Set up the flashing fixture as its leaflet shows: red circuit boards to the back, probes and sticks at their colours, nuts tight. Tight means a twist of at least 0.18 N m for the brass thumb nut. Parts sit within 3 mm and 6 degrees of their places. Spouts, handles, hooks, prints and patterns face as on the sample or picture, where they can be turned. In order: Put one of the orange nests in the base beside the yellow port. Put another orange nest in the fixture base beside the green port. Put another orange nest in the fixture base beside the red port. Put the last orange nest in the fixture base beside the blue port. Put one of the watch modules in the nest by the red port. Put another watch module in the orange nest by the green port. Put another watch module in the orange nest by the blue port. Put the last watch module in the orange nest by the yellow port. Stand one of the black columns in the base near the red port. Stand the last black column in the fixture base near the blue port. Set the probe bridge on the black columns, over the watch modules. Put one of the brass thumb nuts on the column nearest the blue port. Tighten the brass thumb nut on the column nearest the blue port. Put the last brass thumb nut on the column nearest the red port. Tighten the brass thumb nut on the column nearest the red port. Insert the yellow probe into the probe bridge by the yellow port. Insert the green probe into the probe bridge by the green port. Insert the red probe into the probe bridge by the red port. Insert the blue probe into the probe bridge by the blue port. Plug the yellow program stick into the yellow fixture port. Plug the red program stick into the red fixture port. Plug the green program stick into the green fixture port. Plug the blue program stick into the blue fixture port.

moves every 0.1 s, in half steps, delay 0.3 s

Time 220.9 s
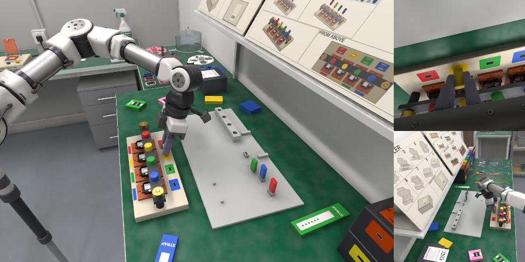C536 R473617385468594490529499404017e414549434

R500504500
R500492502
R502486500
R504478501
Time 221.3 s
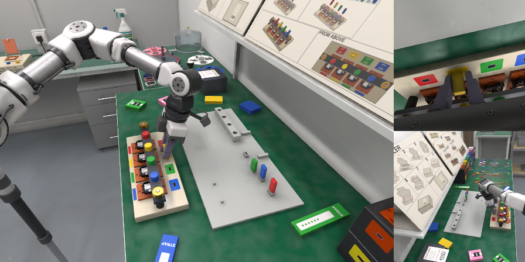C536 R472620384468594489529499404023e414550434

R506472501
R509468504
R513464504
R522462500498494498500
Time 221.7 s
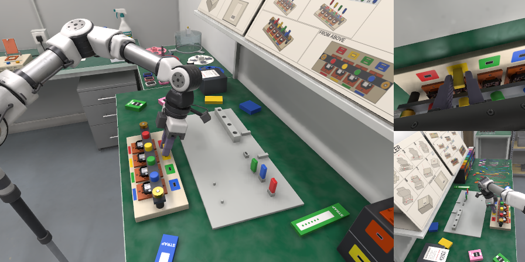C536 R473615385468594489529499404023e414548434

R534462494497486495500
R549468487493472493500
R568476474490458490500
R582486464486444489496
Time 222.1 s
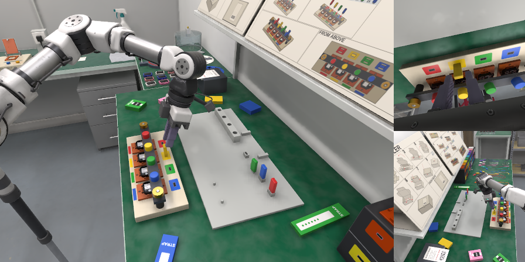C536 R478607385470595487533497406023e415545432

R591494458480436488500
R595500456475434491500
R596504455472432497500
R596506453469434500500
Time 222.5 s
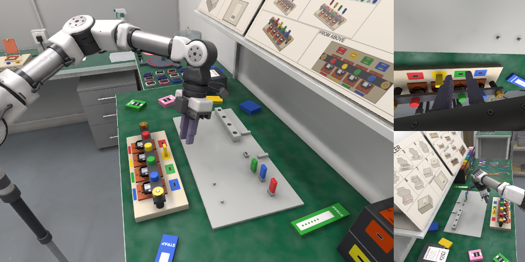C536 R495603378486594468566485427023e420546430

R598506453465436504500
R600508451462436509500
R601510449461438515500
R596514451465444522500
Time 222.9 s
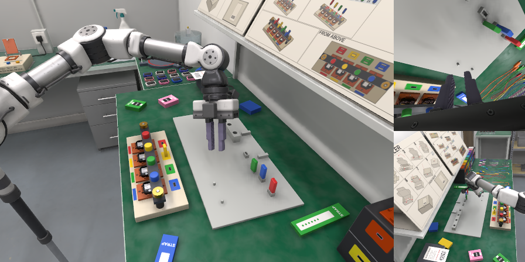C536 R516604368507584446592474471019e426554427

R587518457475452526500
R570520464487464526500
R546520472500478522500
R526516482505490515500
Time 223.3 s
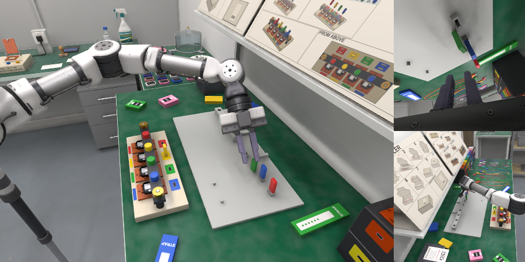C536 R536606358520571432598488516019e437562419

R510508492
R502502498
hold
hold
